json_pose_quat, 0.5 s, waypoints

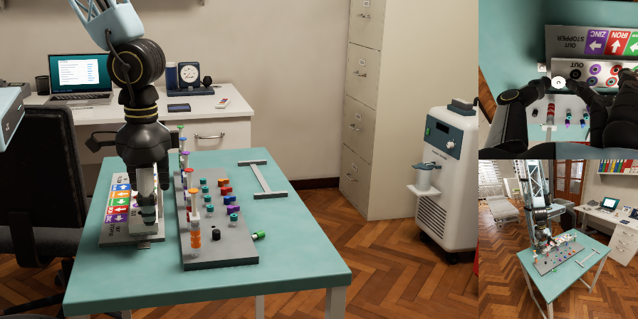R 457 -359 61, 0 0 -100, 13 99 0, 26, tips 0 -25 175, 30 112 167, 0 24 178, -30 110 169. Camera 394 -1228 466, 25 91 -34, 96 -27 -1
{"arm": {"position": [0.457, -0.359, 0.061], "rotation": [0.001, 0.063, 0.998, 0.001], "gripper": 0.026, "thumb": [0.000, -0.025, 0.175], "index": [0.030, 0.112, 0.167], "middle": [0.000, 0.024, 0.178], "ring": [-0.030, 0.110, 0.169]}}

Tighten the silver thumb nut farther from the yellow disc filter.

{"arm": {"position": [0.455, -0.359, 0.061], "rotation": [0.000, -0.385, 0.923, 0.000], "gripper": 0.023, "thumb": [0.000, -0.024, 0.175], "index": [0.030, 0.124, 0.156], "middle": [0.000, 0.023, 0.178], "ring": [-0.030, 0.125, 0.157]}}
